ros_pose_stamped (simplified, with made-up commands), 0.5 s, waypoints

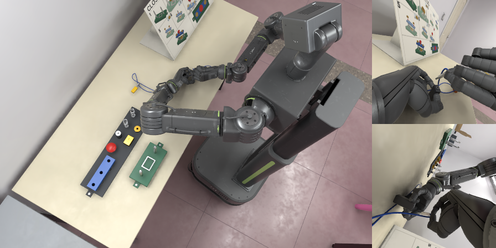R 406 5 89, 95 -7 -30, 11 99 10, 0, tips 15 34 91, 16 43 92, 6 38 53, -9 36 47, -18 35 43. L 399 0 28, -59 -70 -40, -78 63 5, 7, tips 15 -24 91, 15 -51 92, 5 -38 52, -9 -36 47, -18 -35 43. Base. Camera 80 643 1292, 15 -32 -94, -79 -60 8
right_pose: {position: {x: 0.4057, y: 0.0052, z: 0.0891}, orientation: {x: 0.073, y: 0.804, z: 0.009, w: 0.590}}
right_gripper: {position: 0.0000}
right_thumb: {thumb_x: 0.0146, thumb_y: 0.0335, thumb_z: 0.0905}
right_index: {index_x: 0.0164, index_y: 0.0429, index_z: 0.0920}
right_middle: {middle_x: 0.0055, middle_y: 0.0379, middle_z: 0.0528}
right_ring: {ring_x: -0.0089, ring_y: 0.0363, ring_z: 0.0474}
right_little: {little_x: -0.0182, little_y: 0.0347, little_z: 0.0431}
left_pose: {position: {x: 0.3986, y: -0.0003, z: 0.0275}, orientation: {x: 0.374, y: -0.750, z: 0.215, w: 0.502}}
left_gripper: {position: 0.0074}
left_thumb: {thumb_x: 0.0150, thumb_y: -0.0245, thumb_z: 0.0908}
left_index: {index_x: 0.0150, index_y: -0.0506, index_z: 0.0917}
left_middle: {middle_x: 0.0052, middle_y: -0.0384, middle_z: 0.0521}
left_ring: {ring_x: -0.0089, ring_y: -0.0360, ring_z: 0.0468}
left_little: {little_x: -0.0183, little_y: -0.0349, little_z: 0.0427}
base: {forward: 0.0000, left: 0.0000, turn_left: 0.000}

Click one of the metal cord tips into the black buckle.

right_pose: {position: {x: 0.4084, y: 0.0050, z: 0.0862}, orientation: {x: 0.059, y: 0.891, z: 0.041, w: 0.449}}
right_thumb: {thumb_x: 0.0157, thumb_y: 0.0432, thumb_z: 0.0853}
right_index: {index_x: 0.0179, index_y: 0.0329, index_z: 0.0850}
right_middle: {middle_x: 0.0055, middle_y: 0.0380, middle_z: 0.0528}
right_ring: {ring_x: -0.0090, ring_y: 0.0365, ring_z: 0.0471}
right_little: {little_x: -0.0176, little_y: 0.0339, little_z: 0.0438}
left_pose: {position: {x: 0.3981, y: -0.0006, z: 0.0260}, orientation: {x: 0.375, y: -0.750, z: 0.214, w: 0.502}}
left_gripper: {position: 0.0000}
left_thumb: {thumb_x: 0.0167, thumb_y: -0.0435, thumb_z: 0.0808}
left_index: {index_x: 0.0192, index_y: -0.0326, index_z: 0.0798}
left_middle: {middle_x: 0.0052, middle_y: -0.0385, middle_z: 0.0520}
left_ring: {ring_x: -0.0091, ring_y: -0.0362, ring_z: 0.0465}
left_little: {little_x: -0.0180, little_y: -0.0349, little_z: 0.0427}
